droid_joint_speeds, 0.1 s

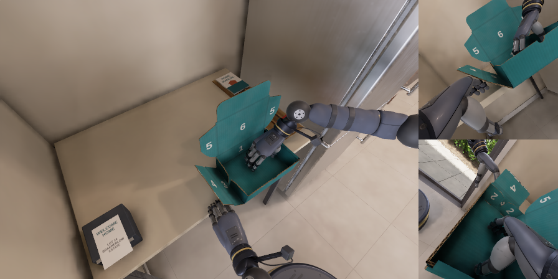R joints 60 34 -69 75 96 -62 -60, 572 -119 816, 4 1 -100, 5 100 1, 87, tips 15 -4 124, 21 98 125, 4 98 125, -13 97 122, -27 96 106. L joints 7 38 -44 119 -18 -44 63, 495 115 807, 48 -20 -86, -85 15 -51, 85, tips 15 4 124, 21 -97 125, 4 -97 126, -13 -97 122, -28 -99 105. Torso joints 672. Base. Camera 361 271 1474, 50 -35 -79, -59 -81 -2

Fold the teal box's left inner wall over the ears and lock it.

[0.00, 0.00, 0.00, 0.00, 0.00, 0.00, -0.01, 0.02, 0.000, 0.000, 0.000, 0.000, 0.000, 0.000, 0.000, 0.000, 0.000, 0.000, 0.000, 0.000, 0.000, 0.000, 0.000, 0.19, -0.18, -0.20, -0.03, -0.34, 0.06, 0.17, 0.10, 0.000, 0.000, 0.000, 0.000, 0.000, 0.000, 0.000, 0.001, 0.010, 0.000, 0.000, 0.000, 0.000, 0.000, 0.000, 0.000, 0.000, 0.000, 0.00]
